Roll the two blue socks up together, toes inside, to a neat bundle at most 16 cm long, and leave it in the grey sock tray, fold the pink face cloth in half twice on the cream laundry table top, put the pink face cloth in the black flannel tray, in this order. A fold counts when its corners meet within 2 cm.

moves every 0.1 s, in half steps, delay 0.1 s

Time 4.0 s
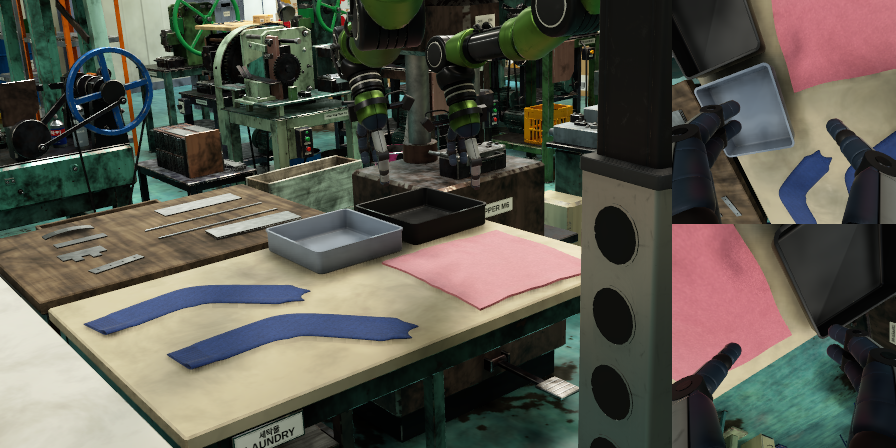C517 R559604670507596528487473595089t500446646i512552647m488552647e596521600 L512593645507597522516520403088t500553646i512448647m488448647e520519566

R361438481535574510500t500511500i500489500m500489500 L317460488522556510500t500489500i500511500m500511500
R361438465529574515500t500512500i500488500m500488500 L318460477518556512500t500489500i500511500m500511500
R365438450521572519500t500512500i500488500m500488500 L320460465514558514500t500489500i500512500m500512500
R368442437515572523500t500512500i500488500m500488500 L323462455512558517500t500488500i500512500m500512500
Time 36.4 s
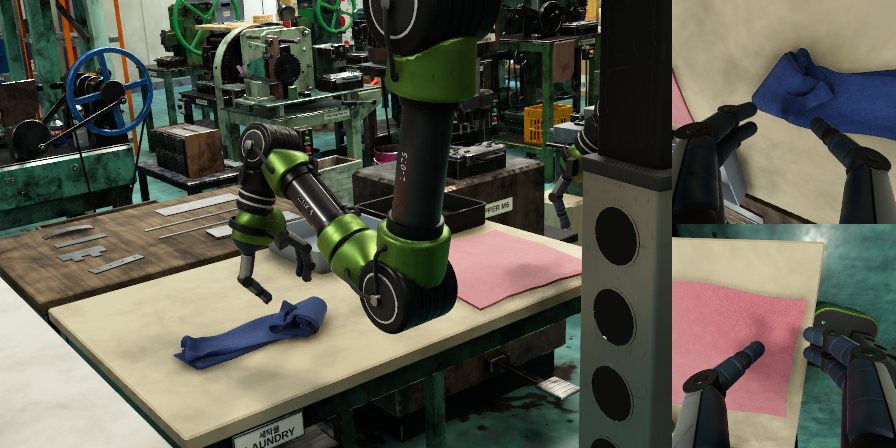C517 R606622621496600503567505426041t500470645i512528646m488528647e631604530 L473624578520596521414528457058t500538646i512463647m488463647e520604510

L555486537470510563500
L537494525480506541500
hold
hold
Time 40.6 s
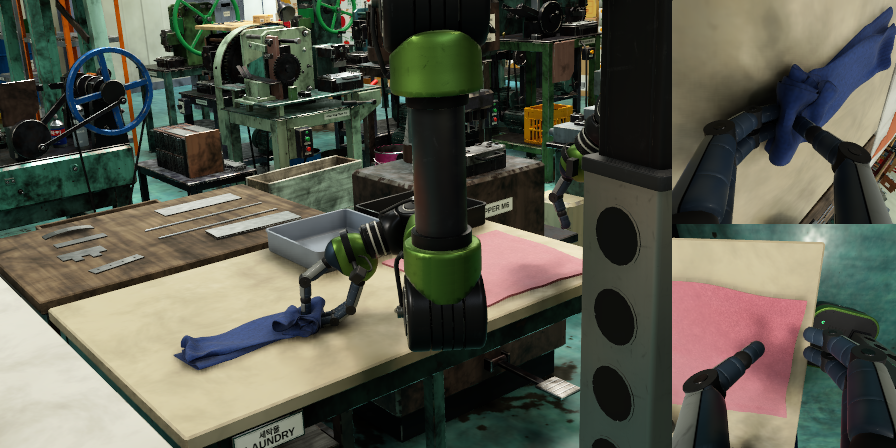C517 R606623622496600503567505426041t500470645i512528646m488528647e631605530 L484639578444583498417444496013t500517645i512488647m488486647e529605493

L472442490503484461500t500495500i500506500m500506500
L460434486508478445500t500494500i500506500m500506500
L451432481511472432500t500494499i500507499m500507499
L445438479516470423500t500498499i500508499m500508499
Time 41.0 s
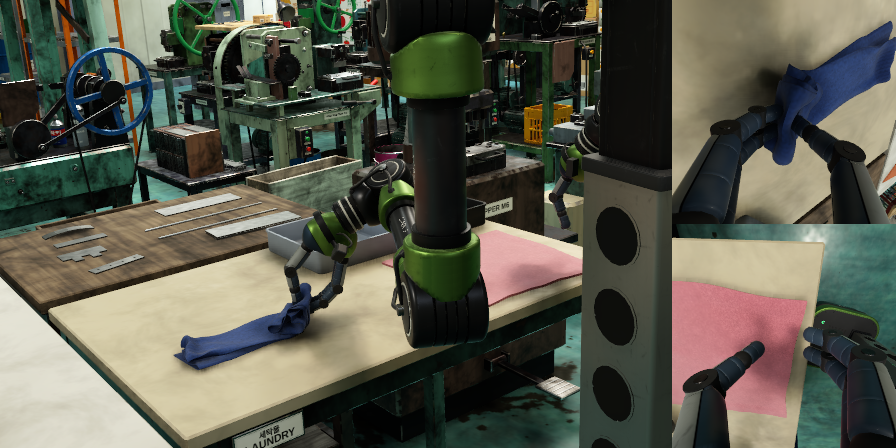C517 R606623622496600503567505426041t500470645i512528646m488528647e631605530 L480631576464593496408464487007t500514647i512491648m488489648e529605497

L441450478520470418500i500509498m500508499
L439466477526472420500i500505498m500509499
L438480475532474423500t500495498i500506497m500505498
L439494474536472426500t500485494i500512494m500511494
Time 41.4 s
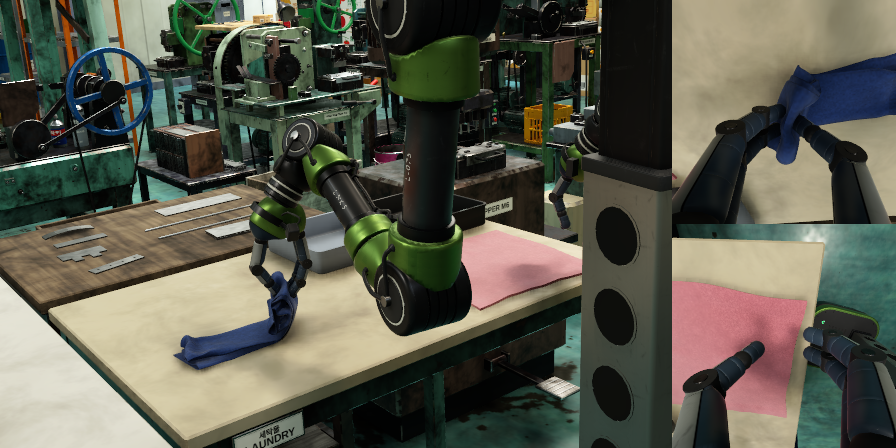C517 R606623622496600503567505426041t500470645i512528646m488528647e631604530 L472624573508600504405509470007t500517647i512493649m488493649e523604508

L440508472542468429500t500477489i500519490m500517490
L445526473542466429500t500471485i500524487m500523487
L448542476538466430500t500473486
L455550479532472438500
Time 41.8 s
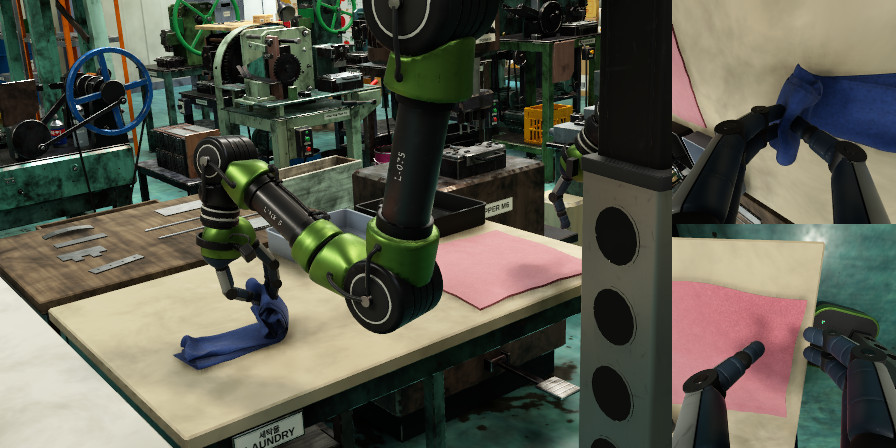C517 R606622621496600503567505426041t500470645i512528646m488528647e631604530 L463626570544585529424553462003t500513645i512493648m488492648e514603510

L464550484523480449500
L478540490515486466500
hold
Lm500523488
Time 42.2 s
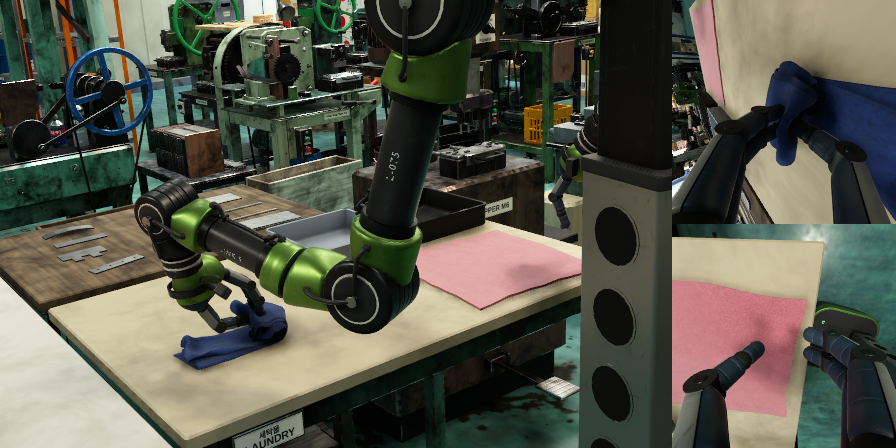C517 R606622621496600503567505426041t500470645i512528646m488528647e631604530 L458634568561565545446576462003t500513644i512493649m488492648e507602509

hold
L501500498500500500500
hold
hold
hold
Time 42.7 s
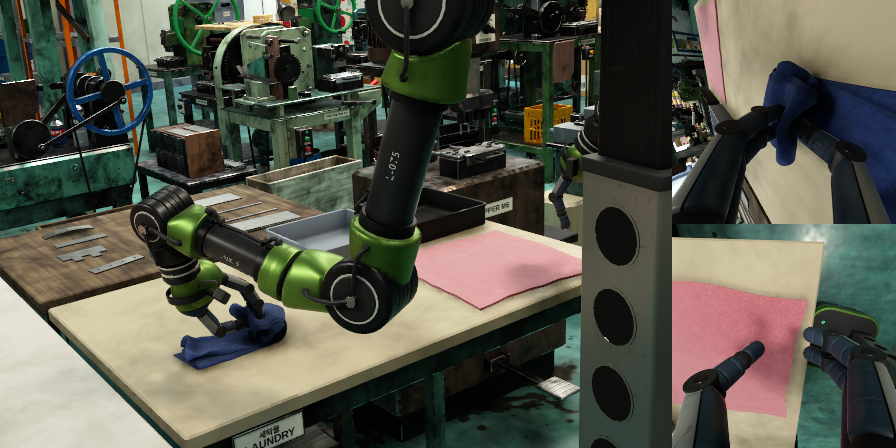C517 R606622621496600503567505426041t500470645i512528646m488528647e631604530 L457634568562564546448577462003t500512644i512493649m488492648e507602509

L490486490495500509500
L481472482489500520500t500485493i500514492m500512493
L479456481480500538500t500507500i500490498m500489498
L487446487469502555500t500525501i500475498m500474499
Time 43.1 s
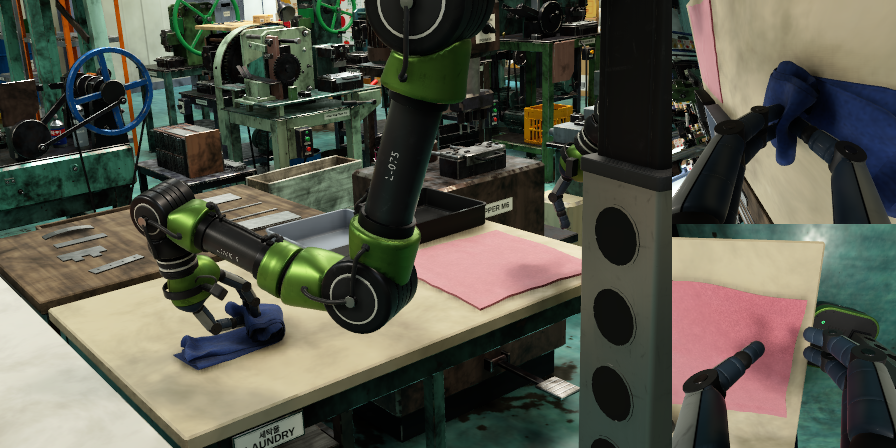C517 R606622622496600503567505426041t500470645i512528646m488528647e631604530 L455632567557569544444572460004t500513644i512492648m488491648e506602509

L511440506456506570500t500529501i500475499
L535440523448510581500t500524500i500474499m500475499
L555448540444510586500t500510500i500486499m500487499
L568460547445508584500t500502500
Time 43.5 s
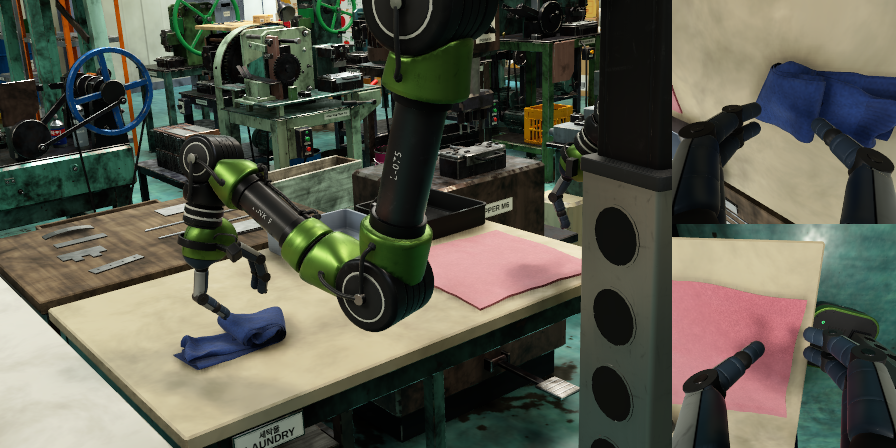C517 R606622621496600503567505426041t500470645i512528646m488528647e631604530 L456624567527594522421535449058t500540645i512465647m488465647e512603511

L566474546454506573500i500498500m500498500
L558484539464504558500
L540492524477502538500
hold
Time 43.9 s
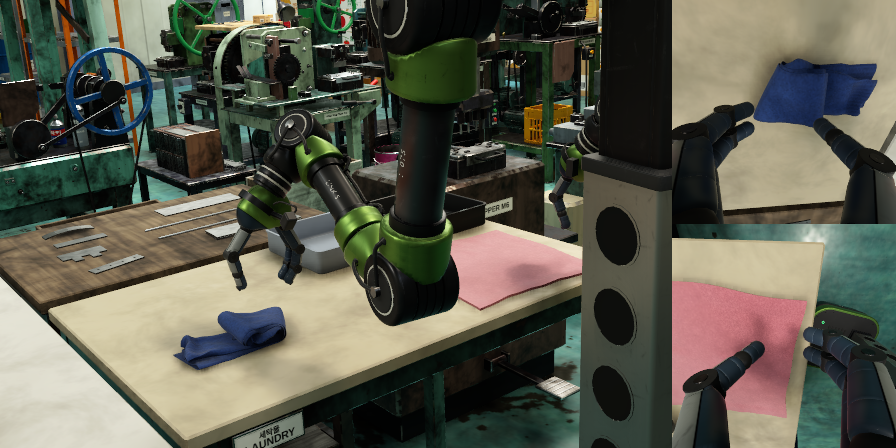C517 R606623622496600503567505426041t500470645i512528646m488528647e631604530 L465620574488599497415488449062t500541645i512461646m488461646e520603514

hold
hold
hold
hold
L504508498494510511500
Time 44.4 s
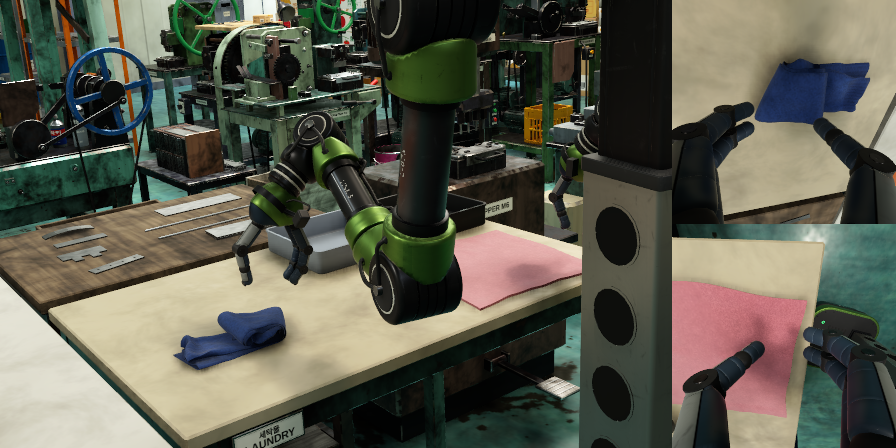C517 R606623622496600503567505426041t500470645i512528646m488528647e631604530 L467620575483598494415482450062t500541645i512461646m488461646e521603514

L508518496487520523500
L513532493478534536500
L515542491475542550500
L514556488476544552500
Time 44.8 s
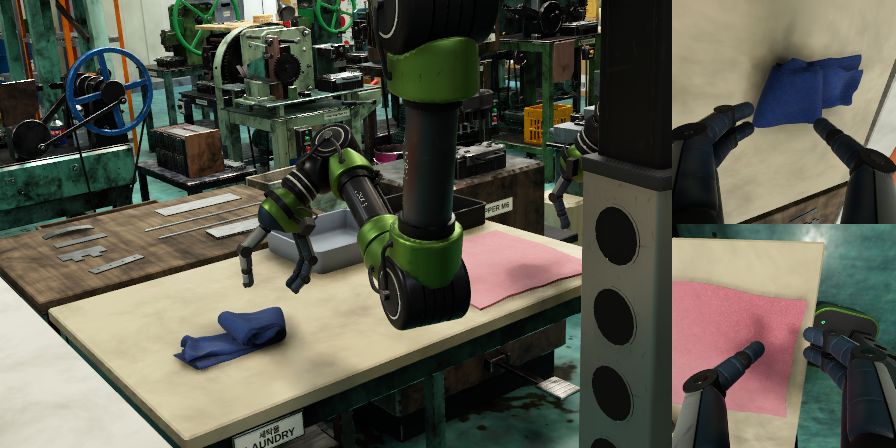C517 R606623622496600503567505426041t500470645i512528646m488528647e631604530 L467623574469595489414467462062t500540645i512461646m488461646e524604511

L510566490482538547500
L503564493489526532500
L498554496
L495534496
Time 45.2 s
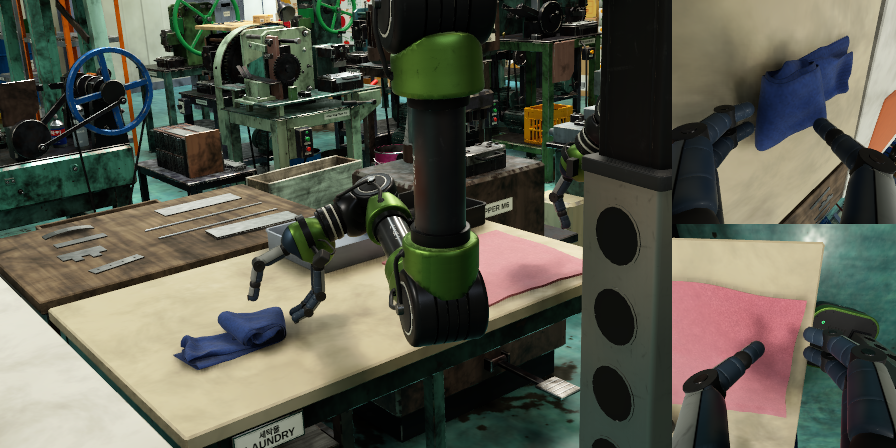C517 R606622621496600503567505426041t500470645i512528646m488528647e631604530 L468633573445583489419444482062t500540645i512461646m488461646e528605499

hold
hold
hold
L501500498
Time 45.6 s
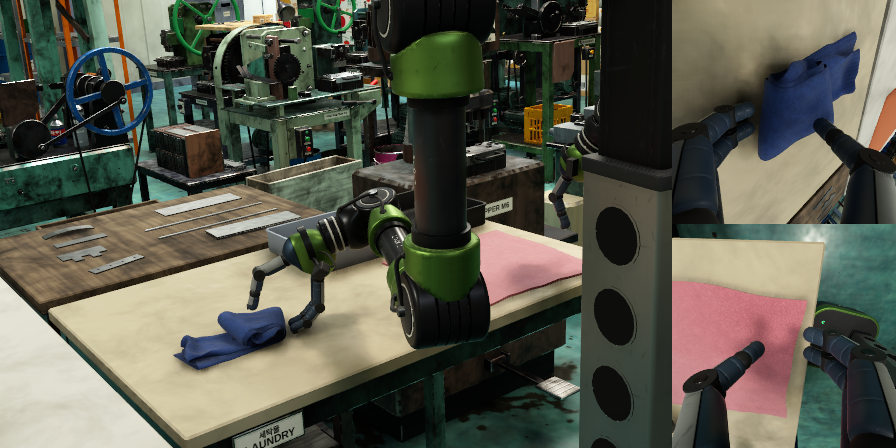C517 R606623622496600503567505426041t500470645i512528646m488528647e631604530 L468636573444582489420443484062t500540645i512461646m488461646e529605497

hold
Lt500495500i500505500m500505500
L501502498
L501504498t500495500i500505500m500505500
L501504498t500495500i500505500m500505500
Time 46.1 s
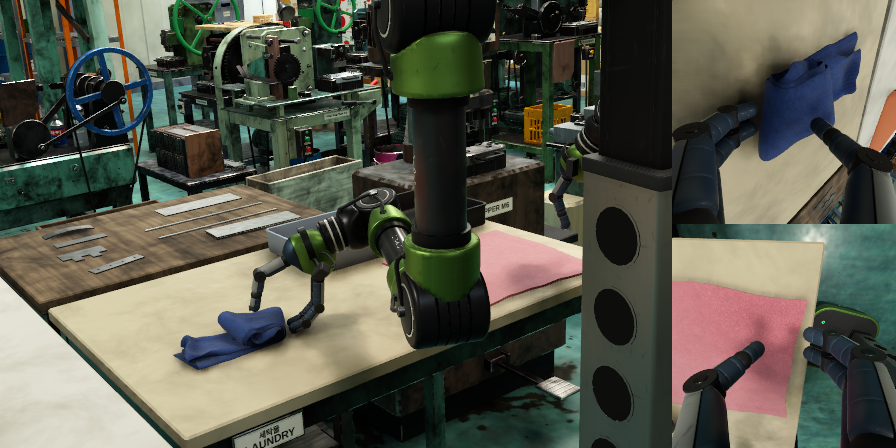C517 R606623622496600503567505426041t500470645i512528646m488528647e631605530 L468636573444582489420443484055t500537645i512465646m488465646e529605497

L501504498t500495500i500505500m500505500
L501504498t500495500i500505500m500505500
Lt500495500i500505500m500505500
L501504498t500495500i500505500m500505500
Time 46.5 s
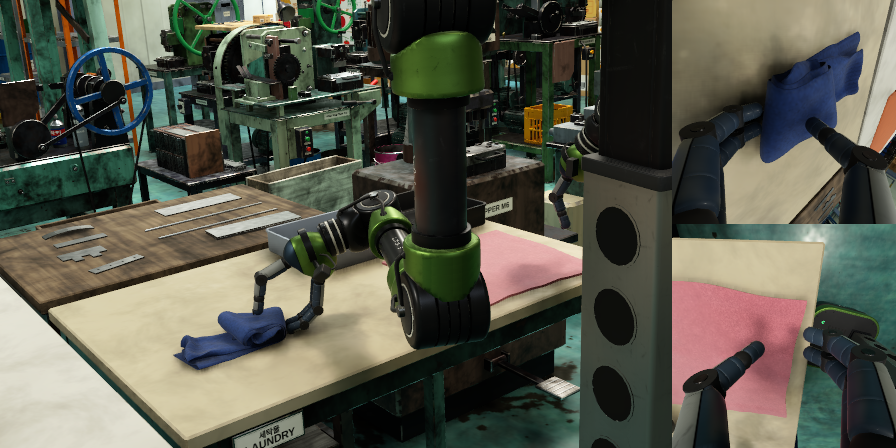C517 R606623622496600503567505426041t500470645i512528646m488528647e631605530 L468637573444582489420443484044t500531645i512470647m488470647e529605497

L501504498t500495500i500505500m500505500
L501504498t500495500i500505500m500505500
L501504498t500495500i500505500m500505500
L501504498t500495500i500505500m500505500
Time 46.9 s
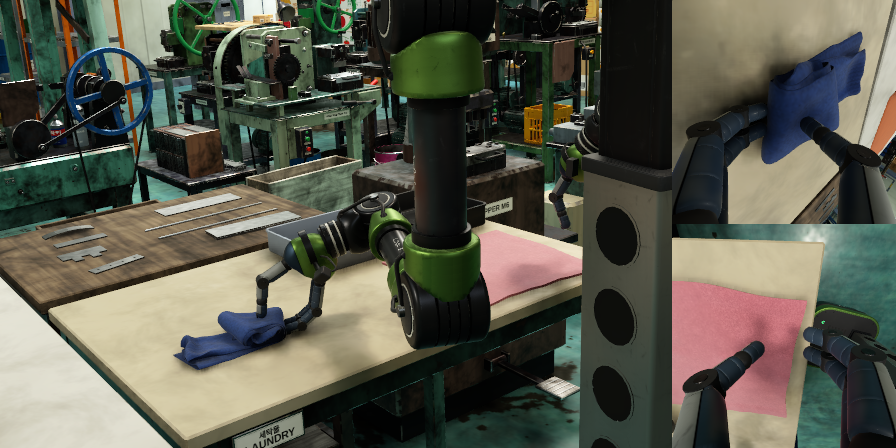C517 R606623622496600503567505426041t500470645i512528646m488528647e631604530 L468638573444582489420443484033t500525645i512476647m488475646e529605497

L501504498t500495500i500505500m500505500
L501504498t500495500i500505500m500505500
L501504498t500495500i500505500m500505500
L501506498t500495500i500505500m500505500
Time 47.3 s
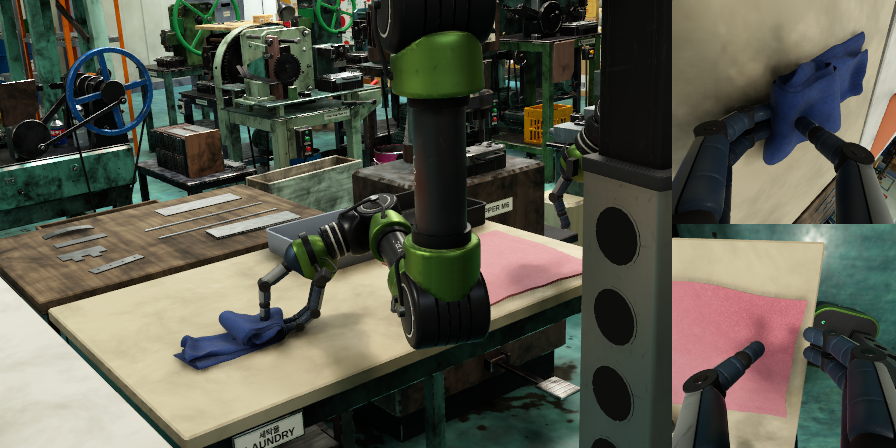C517 R606623622496600503567505426041t500470645i512528646m488528647e631604530 L468639573444582489420443484021t500520645i512481647m488481646e529605497

Lt500495500i500505500m500505500
L501504498t500495500i500505500m500505500
L497496497500500497500t500495500i500505500m500505500
L494480495502498491500t500495500i500505500m500505500
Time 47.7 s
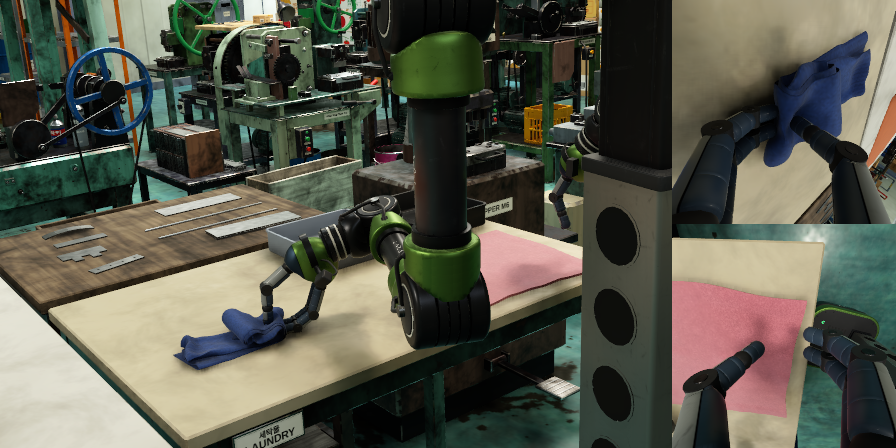C517 R606623622496600503567505426041t500470645i512528646m488528647e631604530 L468639573444582489420443484011t500515646i512486647m488486647e529605497

L485458490504494480500t500494500i500506500m500505500
L476440486509490466500t500494500i500506500m500506500
L464428478513486452500t500493499i500507499m500506499
L453424472519480435500t500497499i500508499m500507499
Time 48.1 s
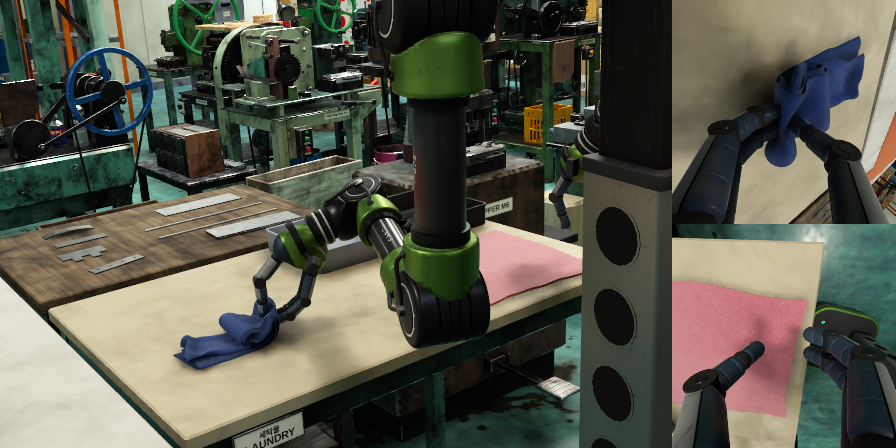C517 R606623622496600503567505426041t500470645i512528646m488528647e631605530 L466633571455589490414454479005t500512647i512489648m488489648e528605498

L445428466523476424500i500509498m500508498
L439440464528476417500i500504498m500508499
L436458461532476418500m500508499
L437474460538478420500t500495498i500505498m500506499
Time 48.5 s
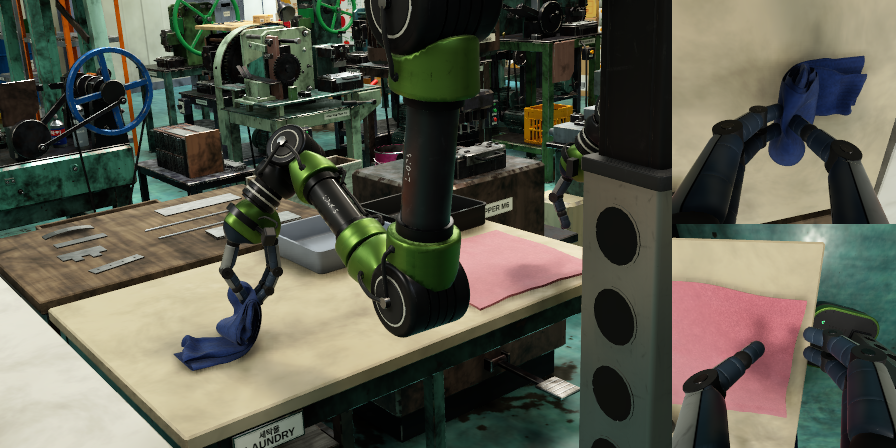C517 R606623622496600503567505426041t500470645i512528646m488528647e631604530 L458623567496600499407496464005t500513647i512491649m488492648e522604507

L439494458543478424500t500486494i500513495m500510495
L439512458548478428500t500477488i500520491m500517490
L441532458546476430500t500471483i500525487m500523486
L446548462542476431500t500472484m500523487
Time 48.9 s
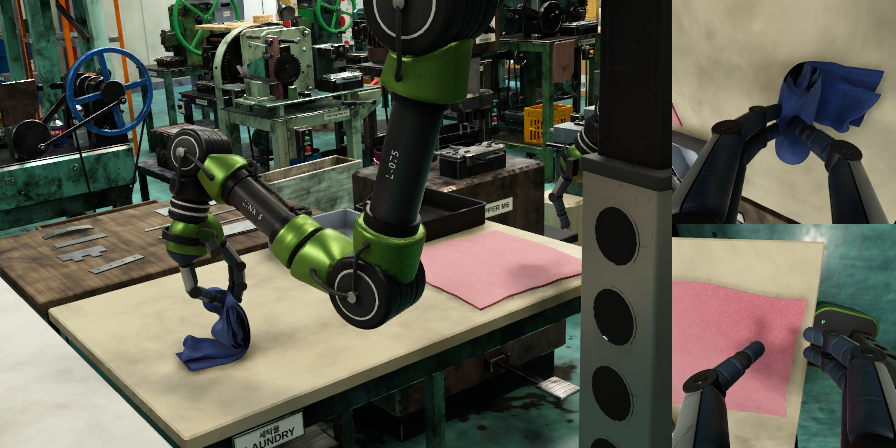C517 R606622622496600503567505426041t500470645i512528646m488528647e631604530 L449623561536590523420543458002t500511646i512491648m488492648e509602512

L457556468533480440500
L468556476525486453500
L481544485515490469500
hold
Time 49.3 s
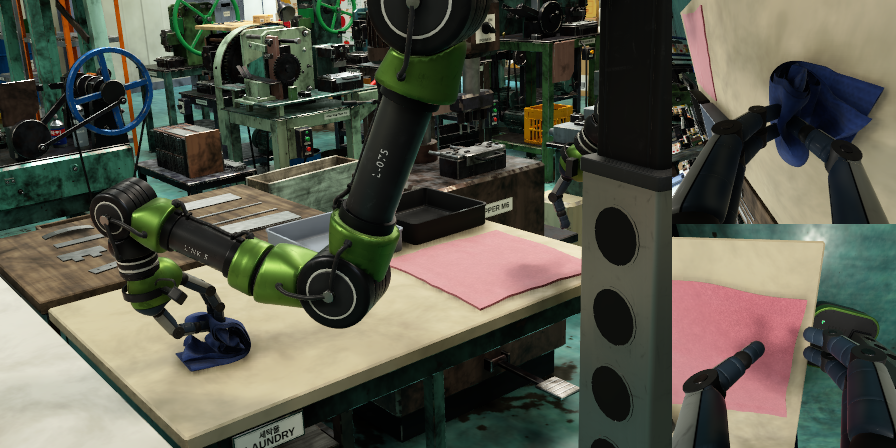C517 R606622621496600503567505426041t500470645i512528646m488528647e631604530 L442631557559568543444573462001t500510645i512491648m488492648e498599509

hold
hold
hold
hold
hold
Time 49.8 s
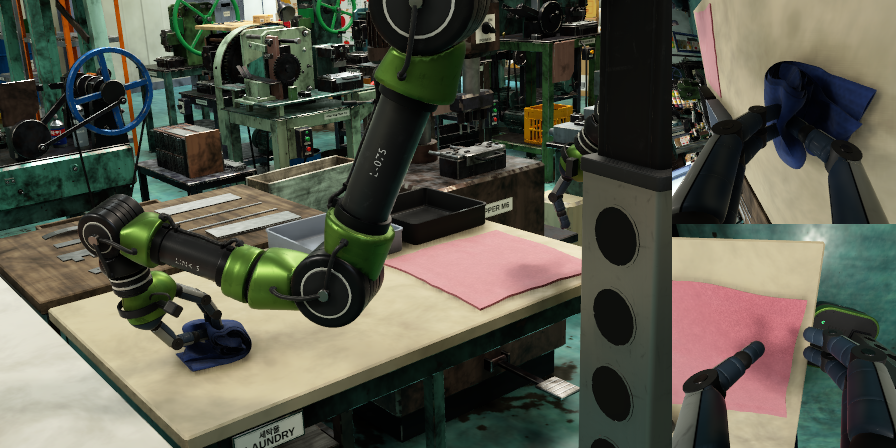C517 R606622621496600503567505426041t500470645i512528646m488528647e631604530 L442633556562564545448577462001t500510645i512491648m488492648e496599509

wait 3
L491486492495500506500t500479488i500521489m500518490
L481472485488500518500t500499497i500501497m500499497
L478456482475500534500t500523501i500477499m500481499
L489446488464500548500t500530501i500471498m500475499
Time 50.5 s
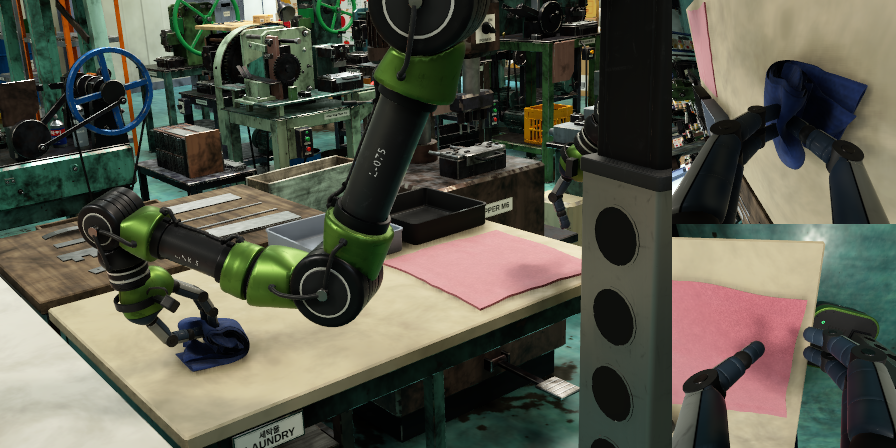C517 R606622621496600503567505426041t500470645i512528646m488528647e631604530 L440631555558569543444572459004t500511644i512489648m488490647e496599509

L514440508451500564500t500533501i500470499m500473500
L538438526443500577500t500517500i500483499m500480500
L561446542439500582500t500506500m500489500
L572456551442500582500t500499500i500498500
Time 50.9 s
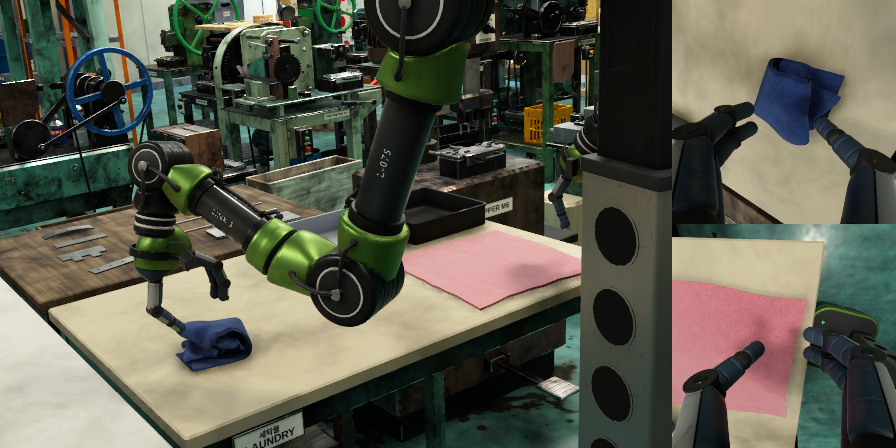C517 R606622621496600503567505426041t500470645i512528646m488528647e631604530 L441623556529594521425535445065t500543646i512460646m488462647e502600512

L570472546449500569500
L560484541459502557500
L540494527474502536500
hold
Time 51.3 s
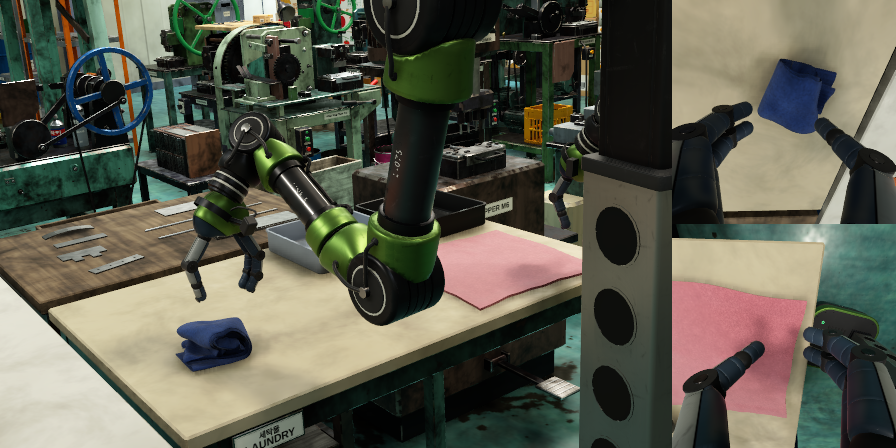C517 R606623622496600503567505426041t500470645i512528646m488528647e631604530 L450619563491599494420489441065t500542646i512459647m488459647e515603514

L507500503495500506500
hold
hold
hold
hold
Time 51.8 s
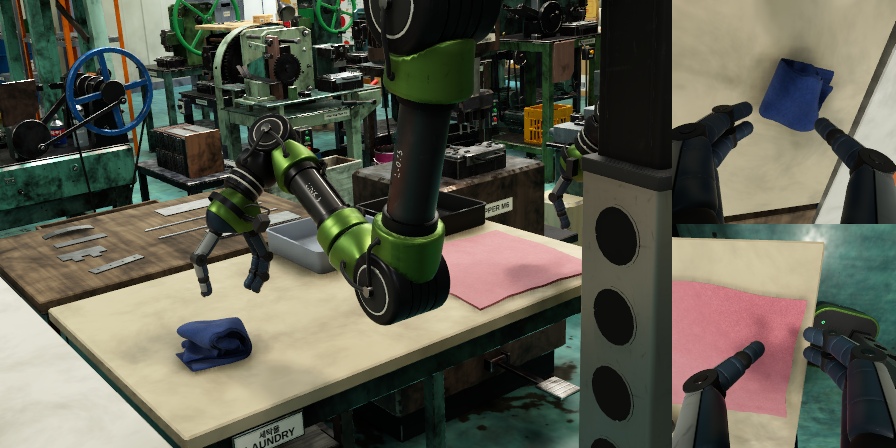C517 R606623622496600503567505426041t500470645i512528646m488528647e631604530 L452619564486598490420483442065t500542646i512459647m488459647e517603514

L491504492504506495500t500509500i500492500m500491500
L477512484509512489500t500517500i500483500m500483500
L462524474512520482500t500524500i500478500m500477500
L454536471515524479500i500482499m500482499
L462558474514522480500i500489499
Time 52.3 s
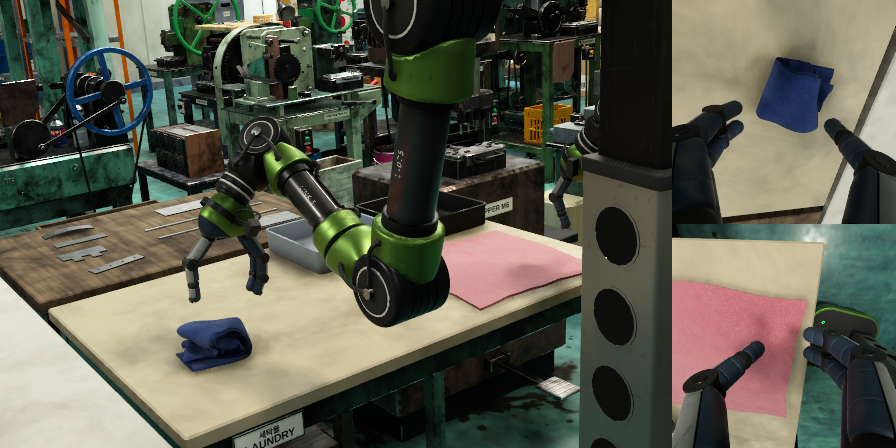C517 R606623622496600503567505426041t500470645i512528646m488528647e631604530 L449621562490599494417489446095t500557646i512445647m488445648e516603513

L473574483508516486500
L488580490i500498500
L495574493m500499500
L500560497
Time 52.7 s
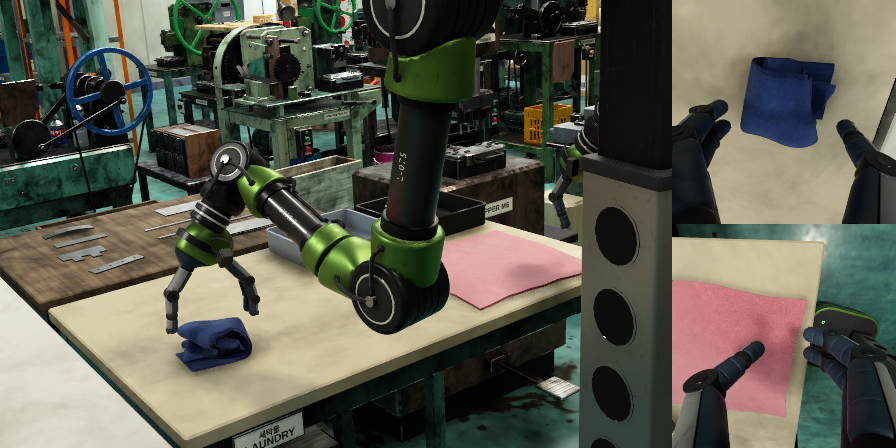C517 R606622621496600503567505426041t500470645i512528646m488528647e631604530 L444631559500600499411500454115t500567646i512434646m488435646e516604509

L501546498
L501528498
hold
hold
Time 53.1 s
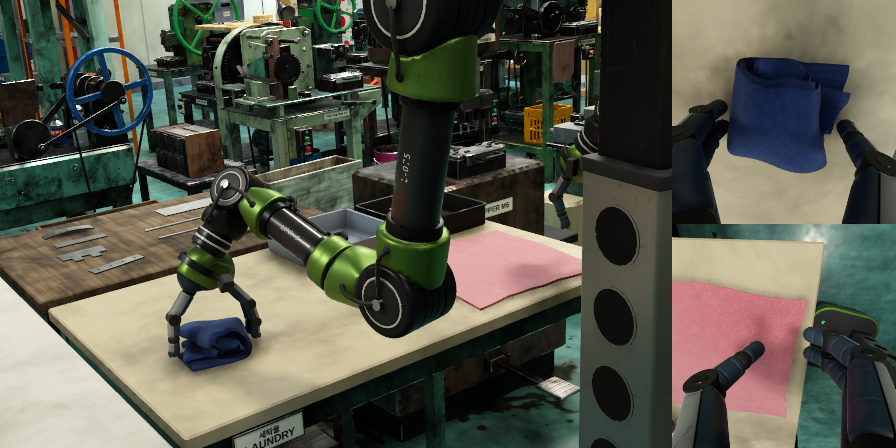C517 R606623622496600503567505426041t500470645i512528646m488528647e631604530 L443640559500600500411500455115t500567646i512434646m488434646e518604507

hold
hold
Lt500493499i500509500m500509500
Lt500489499i500513500m500512500
Lt500489500i500513500m500512500
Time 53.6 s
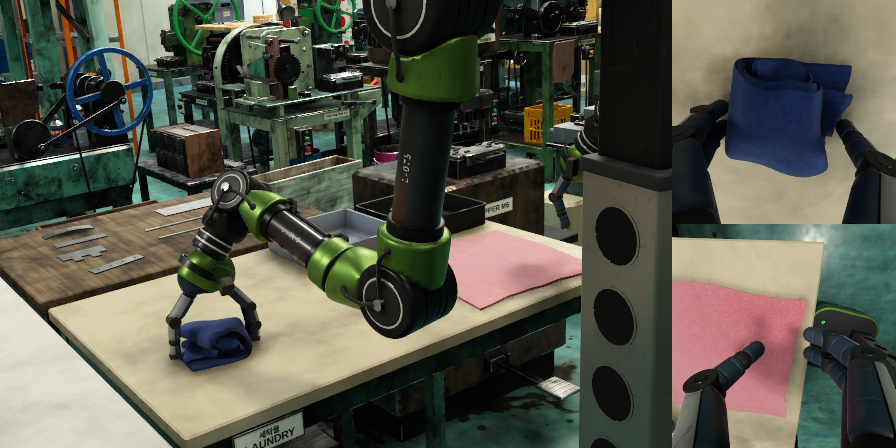C517 R606623622496600503567505426041t500470645i512528646m488528647e631604530 L443640559500600500411500454108t500563646i512438646m488438647e518604507

L501498498501500498500t500488500i500513500m500512500
Lt500487500i500513500m500512500
Lt500488500i500513500m500512500
Lt500488500i500512500m500512500
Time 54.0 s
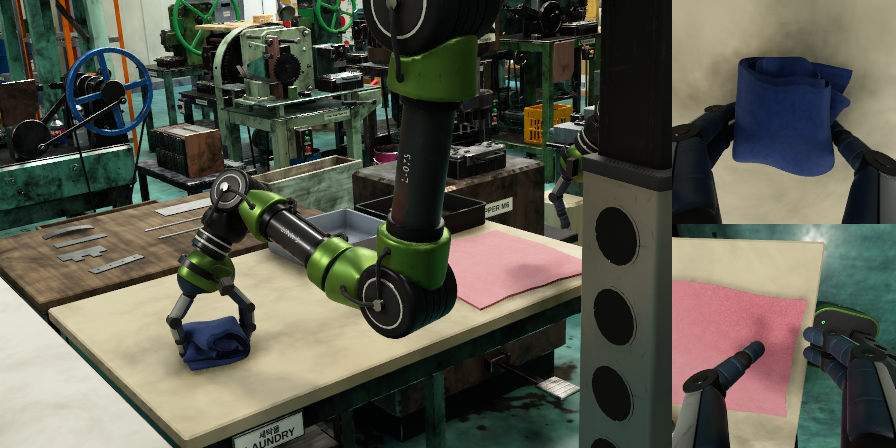C517 R606623622496600503567505426041t500470645i512528646m488528647e631604530 L444640559500600500411500454078t500548645i512454646m488453646e518604507

Lt500488500i500512500m500512500
Lt500488500i500512500m500512500
Lt500488500i500512500m500512500
Lt500488500i500512500m500512500
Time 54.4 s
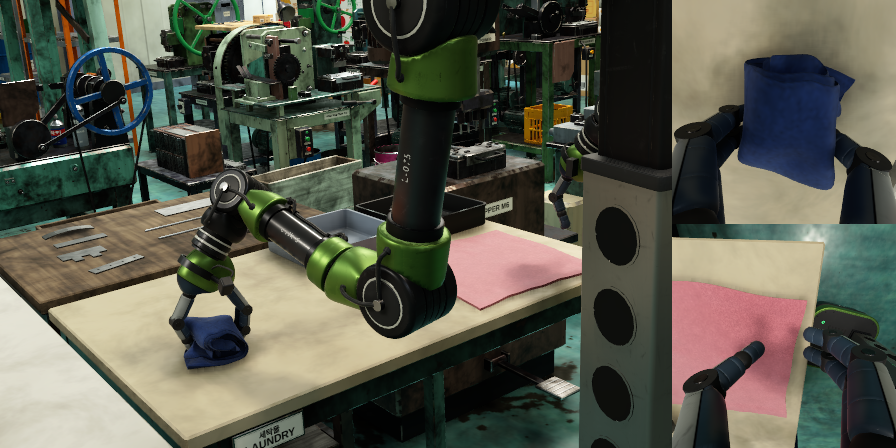C517 R606623622496600503567505426041t500470645i512528646m488528647e631604530 L444640559500600500411500454051t500535646i512467647m488466647e518604507

Lt500488500i500512500m500512500
Lt500488500i500511500m500512500
Lt500490497i500507498m500507498
Lt500481492i500515495m500515495
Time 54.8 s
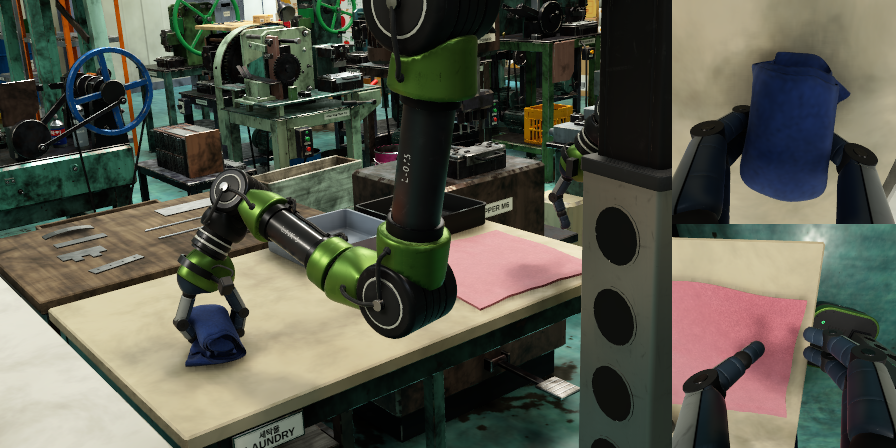C517 R606623622496600503567505426041t500470645i512528646m488528647e631604530 L444640559500600500411500454026t500522646i512479647m488479647e518604507

Lt500475488i500521492m500520492
Lm500517494
Lt500483492i500516494
Lt500484493i500514495m500513495
Lt500485494m500512496
Lt500486494i500513496m500511496
Lt500486495i500512496
Lm500511497
Lt500487495m500510497
Li500512496
Lt500488496i500511497m500510497
Lt500490496i500510497m500509497
Li500509497m500508497
Lt500491497i500509498m500507498
